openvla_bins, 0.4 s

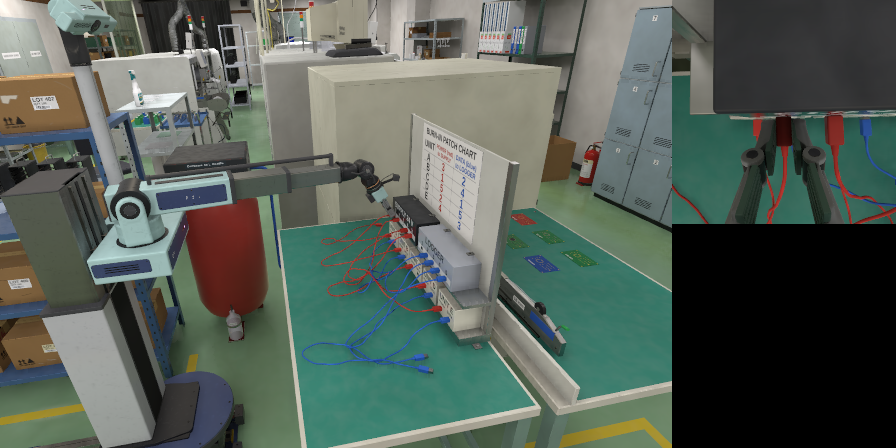R 225 -48 1611, 53 72 45, 19 42 -89, 14. Base. Camera 861, -4 -90 -44

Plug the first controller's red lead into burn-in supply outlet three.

123 122 125 128 128 128 64 128 128 128
